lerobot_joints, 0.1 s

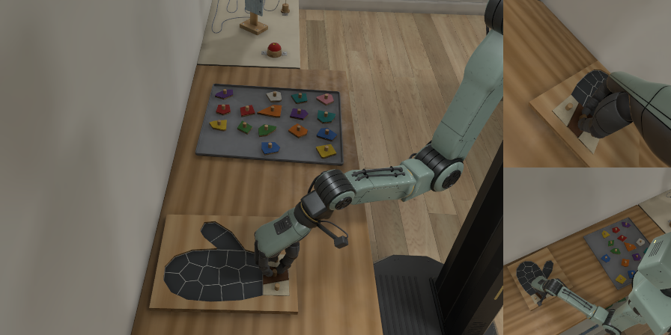R joints -33 8 103 -11 -75 16, 557 284 37, 2 1 -100, 96 28 2, 0, tips 19 42 149, 21 70 150, 8 52 86, -13 49 76. Torso joints 706. Base. Camera 586 976 1046, 3 -72 -70, -100 -5 1
{"j1.pos": -32.6, "j2.pos": 8.1, "j3.pos": 103.5, "j4.pos": -10.5, "j5.pos": -74.6, "j6.pos": 15.8, "grip.pos": 0, "thumb_x.pos": 19.2, "thumb_y.pos": 42.0, "thumb_z.pos": 148.7, "index_x.pos": 21.4, "index_y.pos": 69.8, "index_z.pos": 150.4, "middle_x.pos": 7.9, "middle_y.pos": 52.3, "middle_z.pos": 86.0, "ring_x.pos": -13.3, "ring_y.pos": 48.5, "ring_z.pos": 76.1, "t1.pos": 705.8, "forward.pos": 0.0, "left.pos": 0.0, "turn_left.pos": 0.0}

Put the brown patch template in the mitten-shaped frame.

{"j1.pos": -32.6, "j2.pos": 8.0, "j3.pos": 103.5, "j4.pos": -10.5, "j5.pos": -74.5, "j6.pos": 15.9, "grip.pos": 2, "thumb_x.pos": 19.1, "thumb_y.pos": 39.9, "thumb_z.pos": 148.9, "index_x.pos": 21.3, "index_y.pos": 71.6, "index_z.pos": 150.6, "middle_x.pos": 8.0, "middle_y.pos": 52.4, "middle_z.pos": 86.8, "ring_x.pos": -13.3, "ring_y.pos": 48.5, "ring_z.pos": 76.4, "t1.pos": 705.8, "forward.pos": 0.0, "left.pos": 0.0, "turn_left.pos": 0.0}
